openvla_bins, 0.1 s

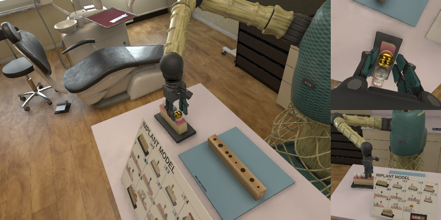R 50 8 997, 12 74 67, -86 41 -30, 48. Base. Camera 794, -12 -74 -66

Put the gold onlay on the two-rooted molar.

128 119 120 128 128 128 110 128 128 128
